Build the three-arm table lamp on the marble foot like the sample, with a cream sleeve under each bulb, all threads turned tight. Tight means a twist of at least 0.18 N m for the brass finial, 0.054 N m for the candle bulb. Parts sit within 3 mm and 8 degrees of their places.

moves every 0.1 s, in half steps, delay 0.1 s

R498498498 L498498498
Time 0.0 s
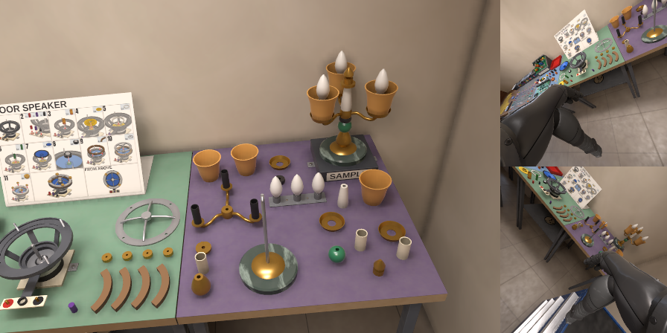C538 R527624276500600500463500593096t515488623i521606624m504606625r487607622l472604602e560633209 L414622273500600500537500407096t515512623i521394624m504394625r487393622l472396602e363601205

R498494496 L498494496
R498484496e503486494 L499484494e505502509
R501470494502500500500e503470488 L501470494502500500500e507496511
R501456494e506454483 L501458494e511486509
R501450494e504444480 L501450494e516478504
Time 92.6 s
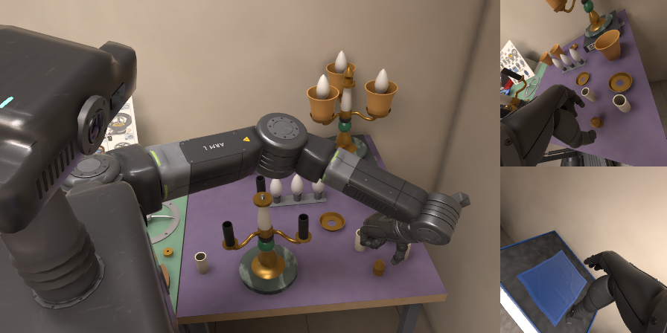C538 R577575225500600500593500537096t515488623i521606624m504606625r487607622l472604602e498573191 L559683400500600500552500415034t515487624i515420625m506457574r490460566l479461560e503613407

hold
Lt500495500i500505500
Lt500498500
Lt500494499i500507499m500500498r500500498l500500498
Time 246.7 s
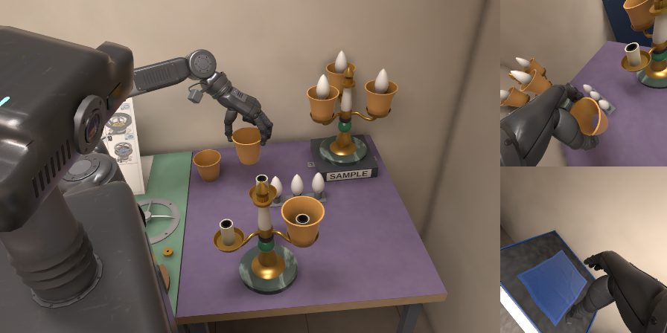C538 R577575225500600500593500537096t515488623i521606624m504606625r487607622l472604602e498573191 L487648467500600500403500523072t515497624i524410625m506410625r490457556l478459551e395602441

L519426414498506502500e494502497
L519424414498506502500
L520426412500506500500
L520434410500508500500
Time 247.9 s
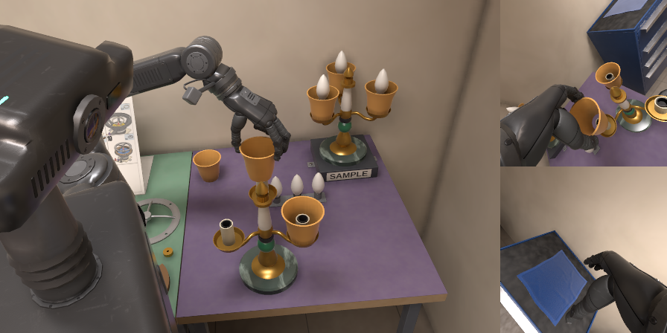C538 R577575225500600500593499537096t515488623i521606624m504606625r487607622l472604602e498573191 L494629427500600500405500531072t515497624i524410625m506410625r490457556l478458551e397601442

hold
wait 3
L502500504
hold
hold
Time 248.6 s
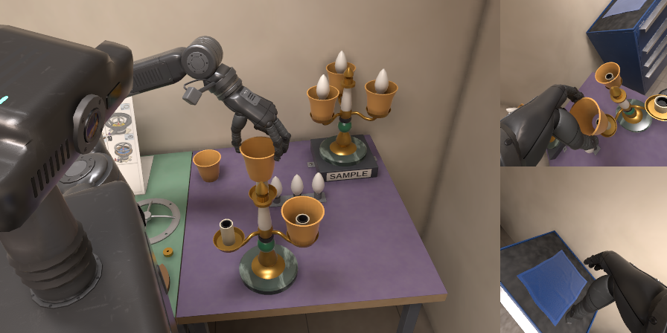C538 R577575225500600500593499537096t515488623i521606624m504606625r487607622l472604602e498573190 L494629427500600500405500532072t515497624i524410625m506410625r490457556l478458551e398601442

hold
L502508500500500498500
L502520500502500496500
L502540500
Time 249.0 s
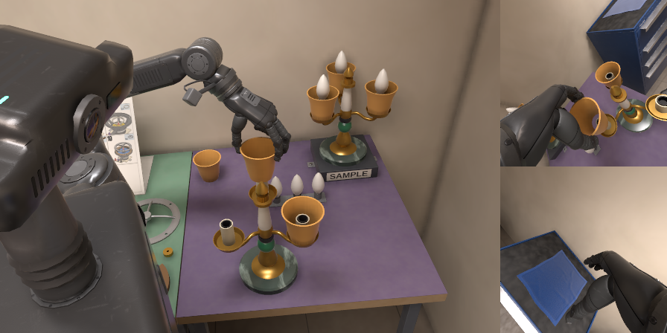C538 R577575225500600500593499537096t515488623i521606624m504606625r487607622l472604602e498573190 L494631427501600501405501532072t515497624i524410625m506410625r490457556l478458551e397601441

L500552500
L500556500
L500550500
L502536500
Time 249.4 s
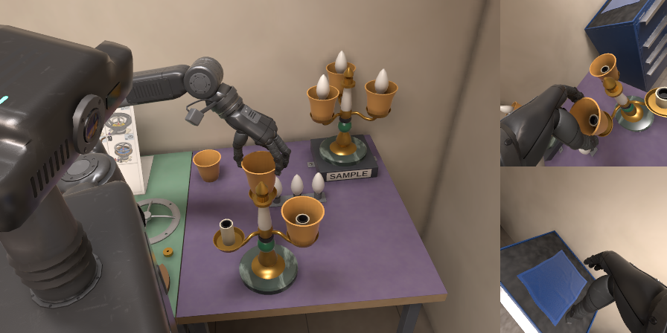C538 R577575225500600500593499537096t515488623i521606624m504606625r487607622l472604602e498573190 L494642427502600501405501532072t515497624i524410625m506410625r490457556l478458551e394601440

L502520502
L502508502
hold
L502500500
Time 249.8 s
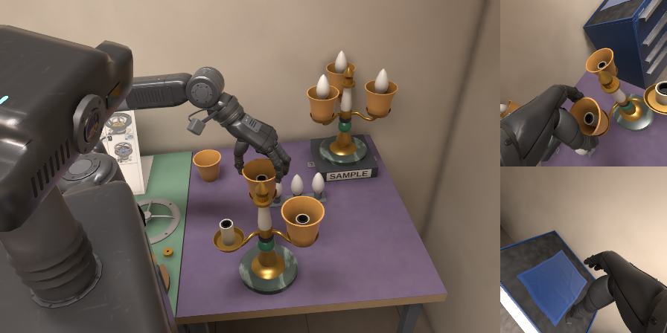C538 R577575225500600500593499537096t515488623i521606624m504606625r487607622l472604602e498573190 L494645427502600501405501532072t515497624i524410625m506410625r490457556l478458551e394601440

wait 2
L502500502t500496500i500502500m500503500
Lt499500500i500501500m500501500
Lt500501500i500499500m500499500
L502500500t500501500i500498500m500498500
Lt500502500i500497500m500497500
Lt500503500i500497500m500497500
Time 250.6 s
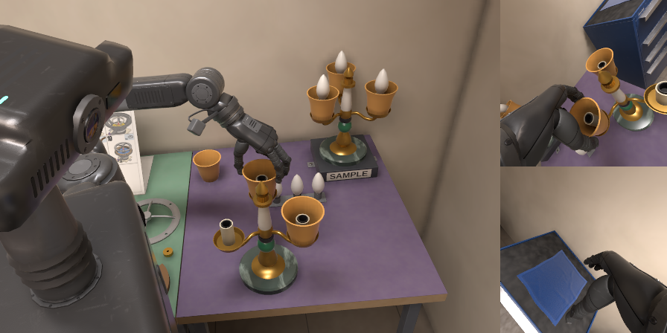C538 R577575225500600500593499537096t515488623i521606624m504606625r487607622l472604602e498573190 L494645427502600501405501532076t515499624i524409625m506408625r490457556l478458551e394601440

Lt500508500i500492500m500492500r500500503l500501503
Lt500508500i500494500m500492500r500501504
Lt500505500i500494500r500502507l501502506
L502496502
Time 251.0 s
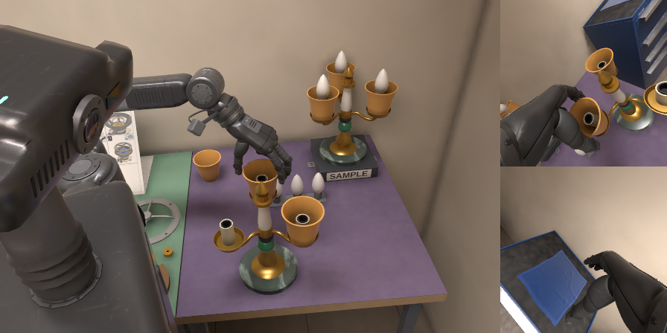C538 R577575225500600500593499537096t515488623i521606624m504606625r487607622l472604602e498573190 L494645427502600501405501532092t515507624i524401625m506400625r490458559l478459554e394601440

L500476502r500499503l500500503
Re500498500 L497454508r500500502l500500502e500508500
L483438530500504500500r500500502
L468436559500508502500
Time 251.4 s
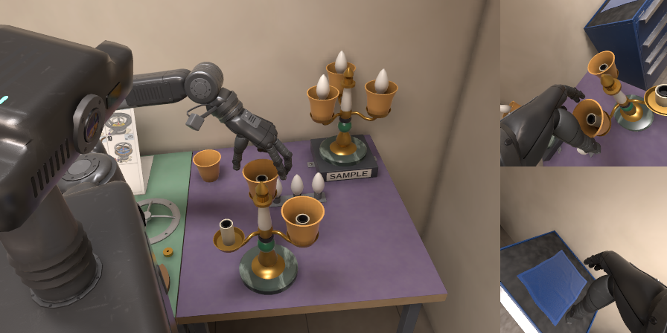C538 R577575225500600500593499537096t515488623i521606624m504606625r487607622l472604602e498573190 L493639428502600501405501532094t515508624i524399625m506399625r490459564l478460558e394602440

L453456581500510502500r500501501l501500501
L446484593500512502500r500501501
L443520597500514502500
L448546591500514502500
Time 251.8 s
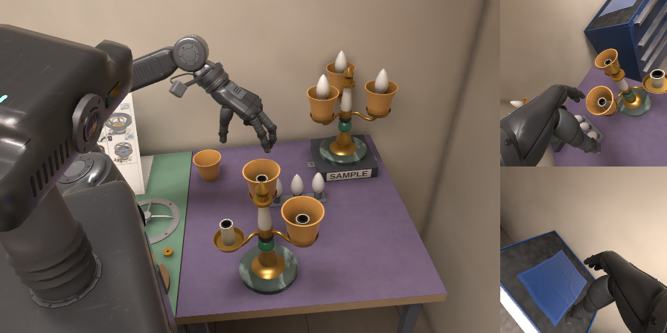C538 R577575225500600500593499537096t515488623i521606624m504606625r487607622l472604602e498573190 L484632444501600501408501539094t515508624i524399625m506399625r490460566l479461559e389603437

L450560587500514502500e493508493
L450562587500512500500
L450562587500512500500
L451562585500512502500
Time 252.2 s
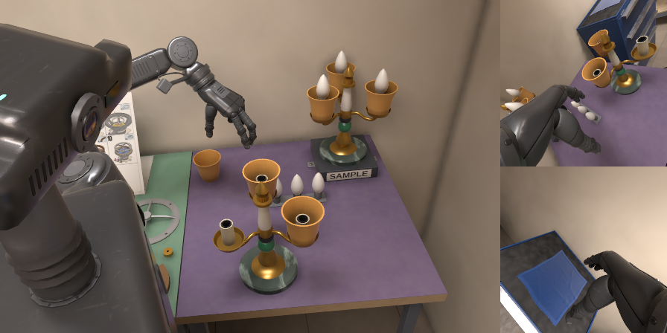C538 R577575225501600500593499537096t515488623i521606624m504606625r487607622l472604602e498573190 L473644462501600500412501547094t515508624i524399625m506399625r490460566l479461559e388604436

L453562585502514502500
L452562587502514502500
L450562587502514502500
L451562585500512502500
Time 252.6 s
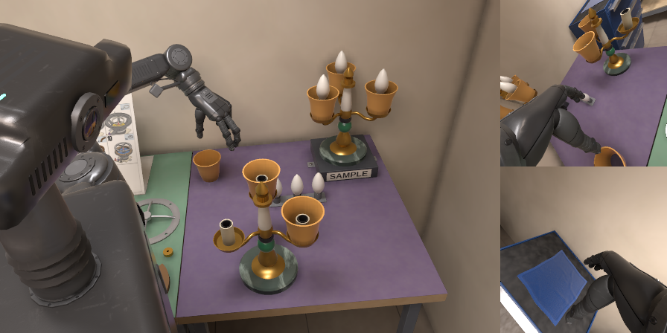C538 R577575225501600500593499537096t515488623i521606624m504606625r487607622l472604602e498573190 L463656479500600500417500555094t515508624i524399625m506399625r490460566l479461559e395602440

L453564581500512500500
L460562572500510500500
L475554548502506500500
L487542523504504502500
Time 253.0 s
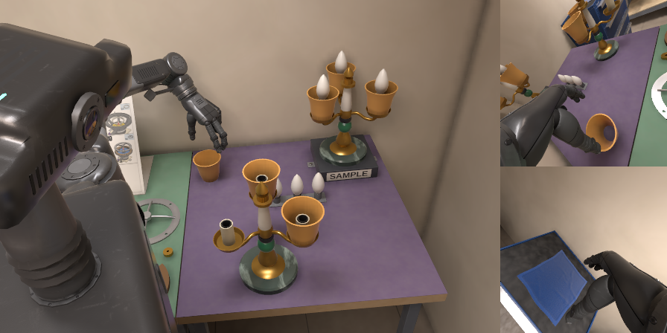C538 R577575226501600500593499537096t515488623i521606624m504606625r487607622l472604602e498573190 L453669494501600499421501561094t515508624i524399625m506399625r490460566l479461559e409602446

L495522508
L500506502
hold
hold
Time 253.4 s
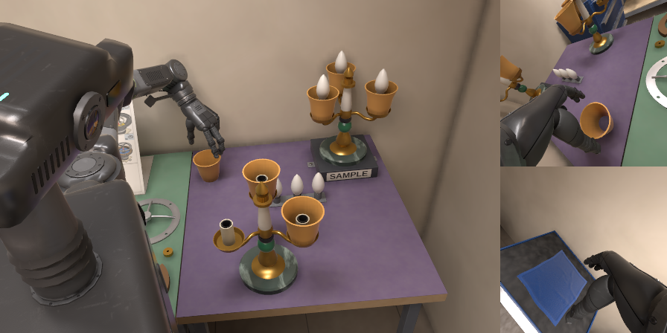C538 R577575226500600500593499537096t515488623i521606624m504606625r487607622l472604602e498573190 L452674496500600500422500562094t515508624i524399625m506399625r490460566l479461559e411603447

hold
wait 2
L502498498
hold
hold
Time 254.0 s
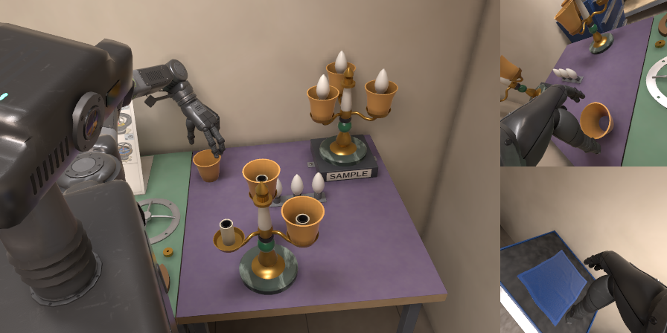C538 R577575226500600500593499537096t515488623i521606624m504606625r487607622l472604602e498573190 L452674496500600500422500562094t515508624i524399625m506399625r490460566l479461559e411603446

hold
L502514496
L501532494
L501546494
L502546498
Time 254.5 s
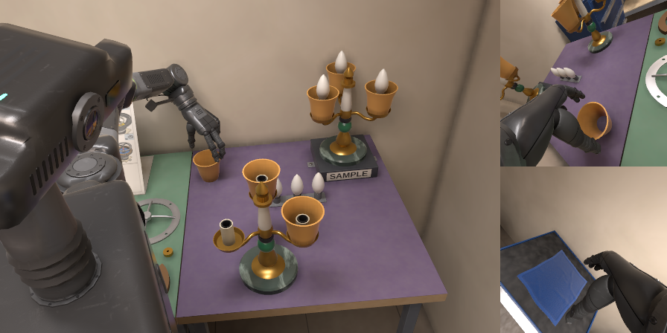C538 R577575226500600500593499537096t515488623i521606624m504606625r487607622l472604602e498573190 L452679495500600500422500562094t515508624i524399625m506399625r490460566l479461559e412604447

L502536500
L502524500
hold
L502502498
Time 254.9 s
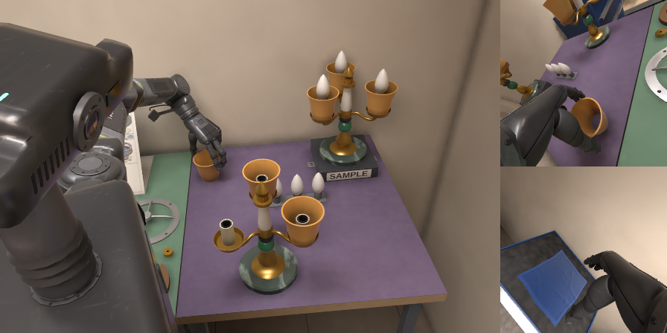C538 R577575226500600500593499537096t515488623i521606624m504606625r487607622l472604602e498573190 L452685495500600500422500562094t515508624i524399625m506399625r490460566l479461559e415605447

hold
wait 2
Lt500494500i499506500m500506500
Lt500488500i499512500m500511500
Lt500488500i500511500m500512500
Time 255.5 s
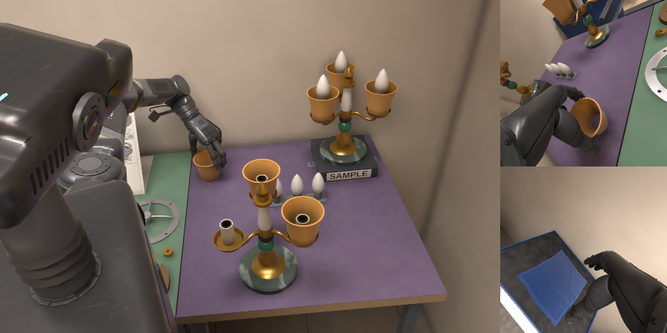C538 R577575226500600500593499537096t515488623i521606624m504606625r487607622l472604602e498573190 L452685495500600500422500562081t515502624i523406626m506405625r490460566l479461559e415605447

Lt500498500i500499500m500501500
Lt500496501i500501500m500501500r500500499l500500499
Lt500492501i500503500m500503500r500500497l500500497
hold
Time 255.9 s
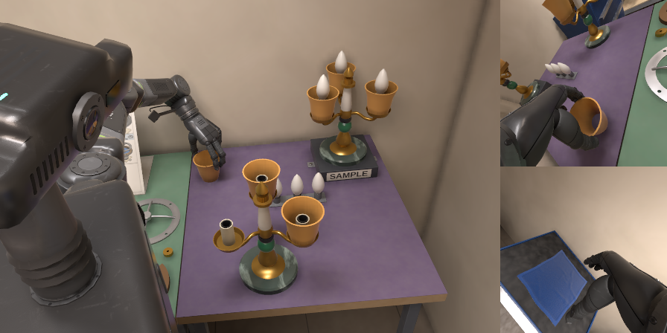C538 R577575226500600500593499537096t515488623i521606624m504606625r487607622l472604602e498573190 L452685495500600500422500562074t515497625i524408625m506408625r490460565l479461558e415605447

Lt500492500i500504500m500505500r500500497l501500497
L502486498r500500497
L502466498l501499498
L506444483500504500500m500505500r500500497l500500498
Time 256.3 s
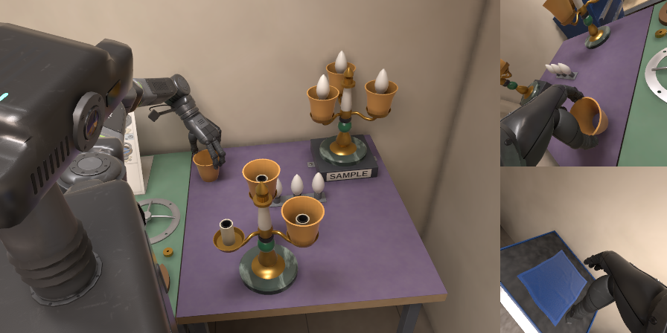C538 R577575226500600500593499537096t515488623i521606624m504606625r487607622l472604602e498573190 L453682495500600500422500562073t515496625i524409625m506409625r490460561l479460555e413604447

L511430457500512500500
L517426431500520500500r500499497l500500498
L521428414500526500500
L524434404498530500500
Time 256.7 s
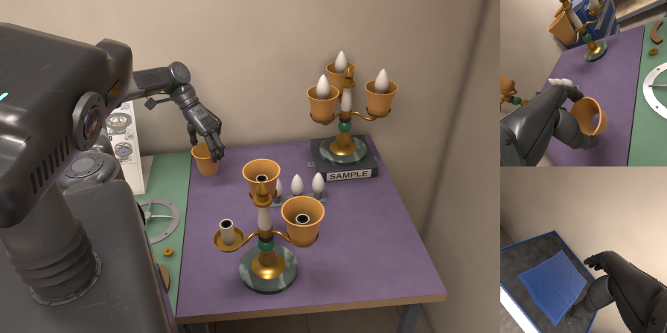C538 R577575226500600500593499537096t515488623i521606624m504606625r487607622l472604602e498573190 L455669483500600501430499571073t515496624i524409625m506409625r490459558l479460553e399601442

L525438400498530500500r500499499l500499499
L527438400498530500500
L527438402498530500500
L527438400498532500500t501492501i499504501r499499499l500499499
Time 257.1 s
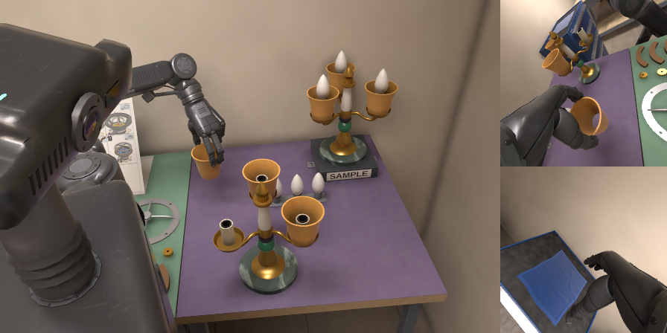C538 R577575226500600500593499537096t515488623i521606624m504606625r487607622l472604602e498573190 L460656463500600501446499584073t515496624i524409625m506409625r490459557l478459552e391601438

L525440400498530500500
L525440400498530500500
L527438402496530502500e508504503
L527438400496532502500e517504510
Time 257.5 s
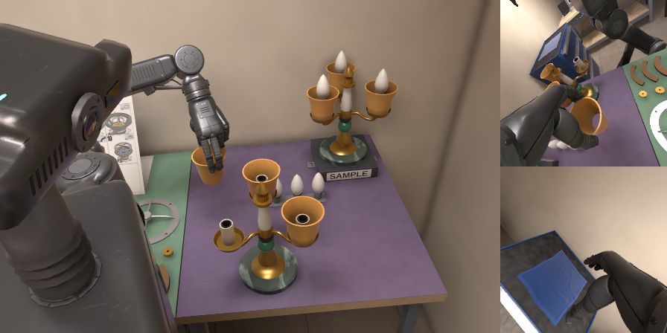C538 R577575225501600500593499537096t515488623i521606624m504606625r487607622l472604602e498573190 L464644443500600501465499594073t515497625i523409626m506409626r490458556l478458551e390601438

L527438402498530500500e525502515
L527440402498530500500
L527442402498530500500
L527448398498530500500
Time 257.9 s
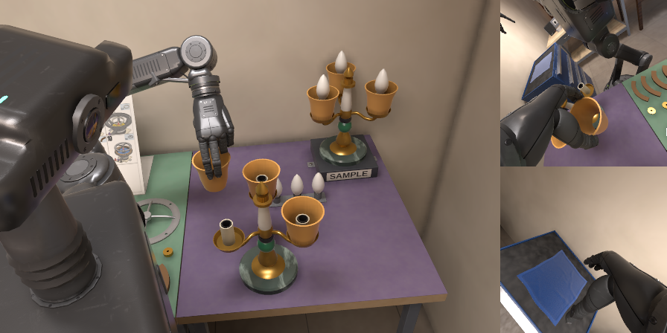C538 R577575225500600500593499537096t515488623i521606624m504606625r487607622l472604602e498573191 L469632423500600501486499599073t515497625i523409626m506409626r490458556l478458551e396601441

L527460394498530500500
L527476394498530502500t499492500i500504500r500499499
L527490394498530502500
L523504414498524500500
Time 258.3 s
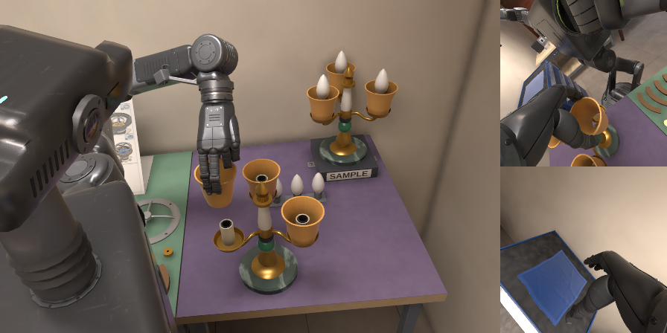C538 R577575225500600500593499537096t515488623i521606624m504606625r487607622l472604602e498573191 L474626401500600501507499600073t515496625i523409625m506409626r490457556l478458551e410598446

L516516445498514500500
L509520475498506500500
hold
hold
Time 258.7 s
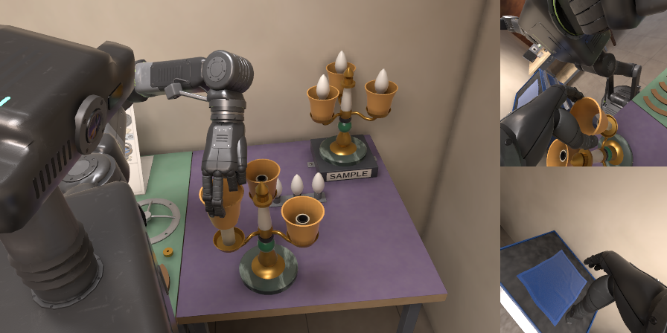C538 R577575225500600500593499537096t515488623i521606624m504606625r487607622l472604602e498573191 L476629393499600500514500599073t515496625i524409625m506409626r490457556l478458551e416598448

hold
hold
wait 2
L500500502
L500500504
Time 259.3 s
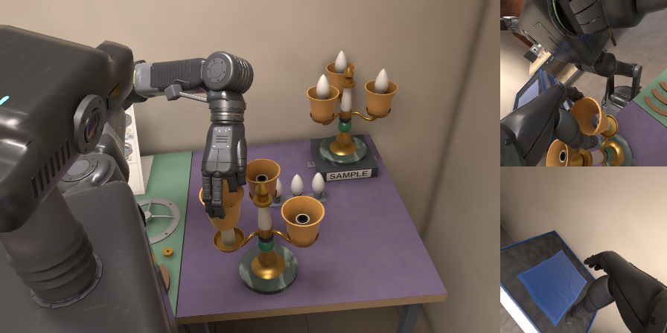C538 R577575225500600500593499537096t515488623i521606624m504606625r487607622l472604602e498573191 L476629393500600500514500599073t515496625i524409625m506409626r490457556l478458551e416598448

hold
hold
hold
L502510504500500498500t501493500
L501522506498500496500
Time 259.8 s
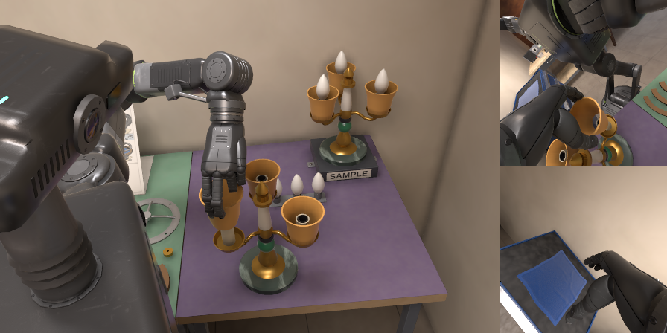C538 R577575225500600500593499537096t515488623i521606624m504606625r487607622l472604602e498573191 L476630394500600500514500599073t515496624i524409625m506409626r490457556l478458551e415598448

L502540504498500496500
L500552502
L500554502
L500548502
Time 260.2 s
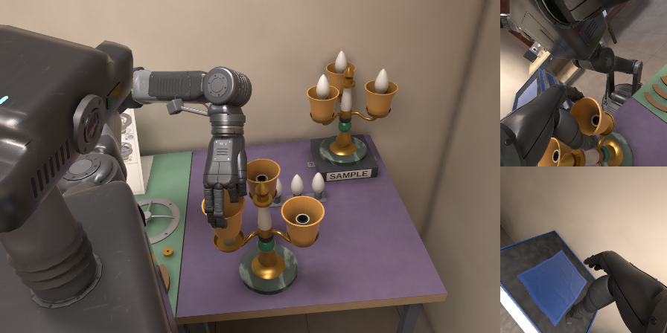C538 R577575225500600500593499537096t515488623i521606624m504606625r487607622l472604602e498573191 L476639394502600499514500599072t515496624i524409625m506409626r490457556l478458551e412600447

L502534502
L502520502
L502508502
hold
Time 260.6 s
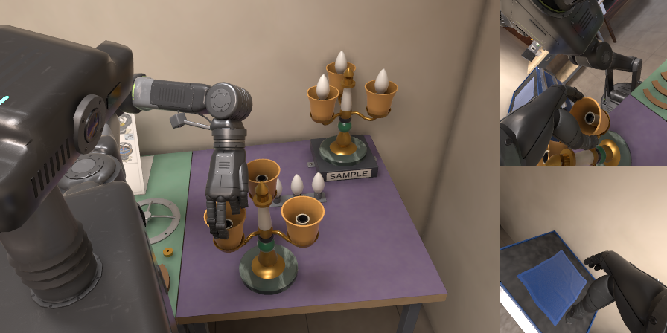C538 R577575225500600500593499537096t515488623i521606624m504606625r487607622l472604602e498573191 L476645394502600499514500599072t515496624i524409625m506409626r490457556l478458551e412600447

hold
Lt500494500i500503500m500503499
L502500502t500498500i500501500m500501500
Lt500501500i500499500m500499500
Lt500501500i500498500m500499500
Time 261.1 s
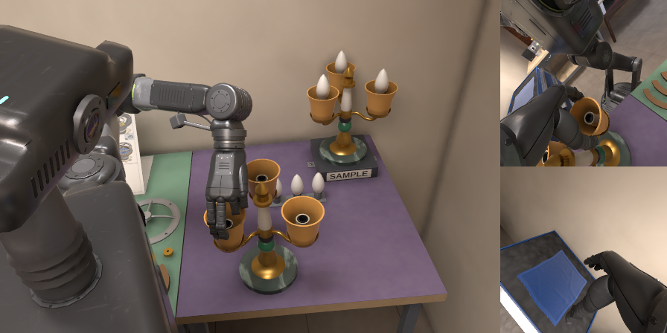C538 R577575225500600500593499537096t515488623i521606624m504606625r487607622l472604602e498573191 L476645394502600499514500599073t515497624i524409625m506409625r490457556l478458551e412600447

Lt500502500i500498500m500498500
Lt500502500i500497500m500497500
Lt500506500i500495500m500494500r500501501l500501501
Lt500509500i500492500m500492500r500501502
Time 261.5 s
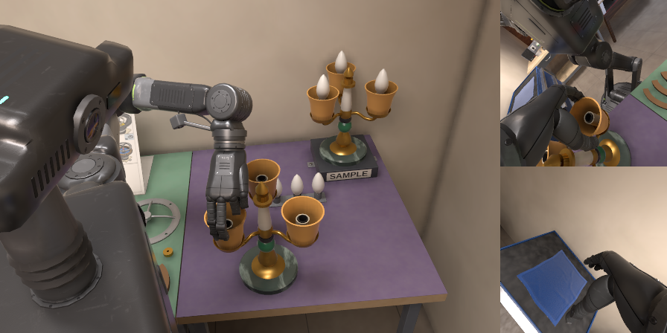C538 R577575225500600500593499537096t515488623i521606624m504606625r487607622l472604602e498573191 L476645394502600499514500599079t515500624i524405625m506406625r490457556l478458551e412600447

Li500494500r500500505l501502505
L500496500m500497500r500501504l501501504
L500480500r500501506l501502504
L500462502l501502503
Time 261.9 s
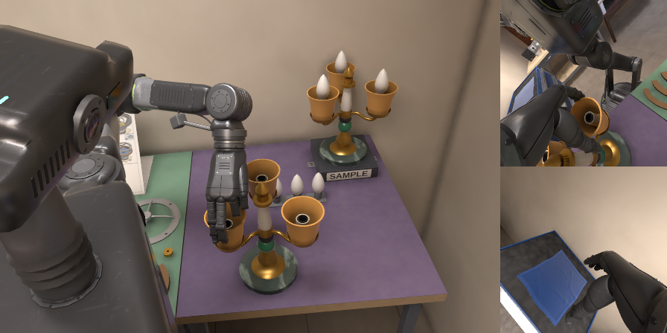C538 R577575225500600500593499537096t515488623i521606624m504606625r487607622l472604602e498573191 L476644394502600499514500599095t515508624i524398625m506399625r490459561l478460555e412600447

L502456504r500501504l501501503
L500460502r500500502
L500476502r500500502
Ll500499501
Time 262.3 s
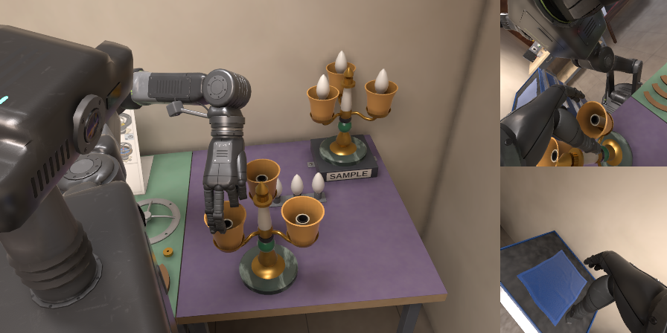C538 R577575225500600500593499537096t515488623i521606624m504606625r487607622l472604602e498573191 L476636394502600499514500599095t515508624i524398625m506399625r490460565l479462558e412599447

hold
hold
L502500500m500501500
Lt500501500i497499500m499514499
Lt500502499i494497499m498543484
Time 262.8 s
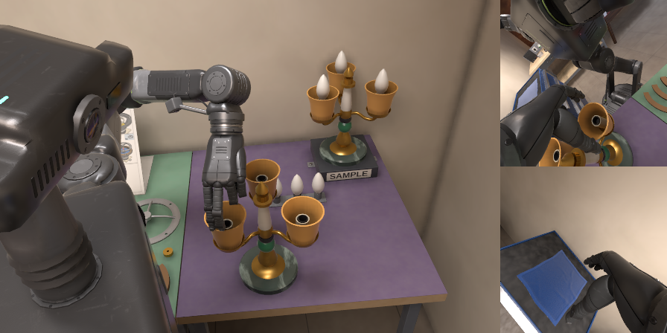C538 R577575225500600500593499537096t515488623i521606624m504606625r487607622l472604602e498573191 L476636394502600499514500599093t515508624i523398625m506403625r490459566l479461559e413599447

Lt500503499i493497499m500553461
Lt500503499i494498499m501537454
Lm502514467
hold
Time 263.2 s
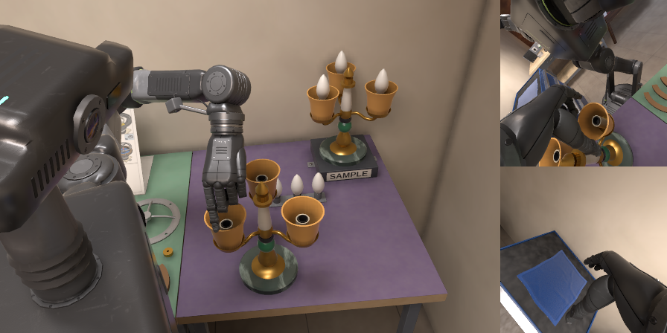C538 R577575225500600500593499537096t515488623i521606624m504606625r487607622l472604602e498573191 L476636394502600499514500599072t515512623i515395624m506455579r490459566l479461559e413599447

Lm500501496
Li500499500
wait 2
L519496514500494500500t500491501i500503501
L537490526500486500500t500486502i500509502e516494502
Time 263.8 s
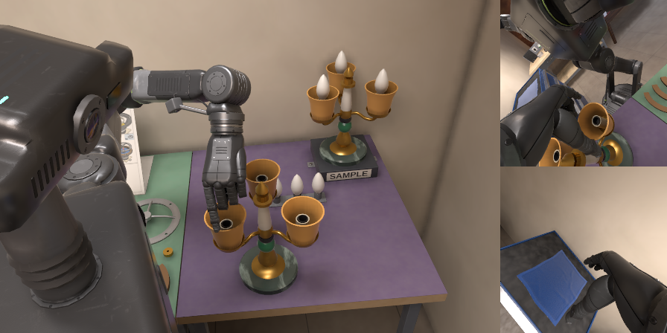C538 R577575225500600500593499537096t515488623i521606624m504606625r487607622l472604602e498573191 L476636394502600499514500599071t515512623i515395624m506456575r490459566l479461559e413599447

Re500500500 L562484541500476500500t500484501i500514502e528488505
L579482551500470500500t500487500i500514500
L588484560500464502500t500489500i500510500
L588488564500462502500i500510500
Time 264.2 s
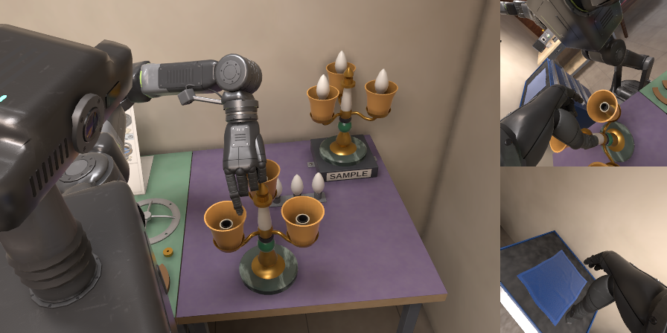C538 R577575225500600500593499537096t515488623i521606624m504606625r487607622l472604602e498573190 L489633403502600500497500600044t515493624i515411625m506456575r490459566l479461559e420597448

L583498569500462500500t500493500i500510500
L579506573500462498500i500504500
L571518574500462500500i500504500
L564530577502462500500t500501500m500500499
